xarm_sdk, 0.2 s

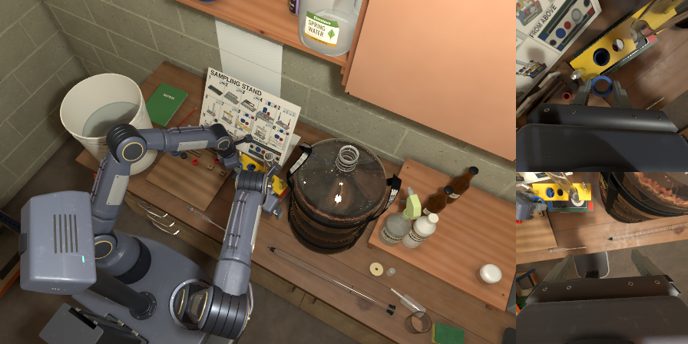R 392 -215 362, 18 -1 -98, -5 -100 0, 109. L 567 2 146, 15 -16 -98, -74 -68 0, 40. Base. Camera 8 -456 1448, 39 25 -89, 51 -86 -2
right.set_servo_cartesian([391.6, -214.8, 361.9, 179.7, -10.2, -3.1])
right.set_gripper_position(843)
left.set_servo_cartesian([567.3, 2.3, 145.7, 180.0, -12.7, -47.3])
left.set_gripper_position(307)
base.move(0.0, 0.0, 0.0)

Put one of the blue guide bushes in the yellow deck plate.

right.set_servo_cartesian([391.7, -215.3, 361.7, 179.7, -10.2, -3.1])
left.set_servo_cartesian([592.2, -30.9, 151.1, 180.2, -13.1, -59.7])
left.set_gripper_position(2)
base.move(-0.1, -0.1, 0.0)
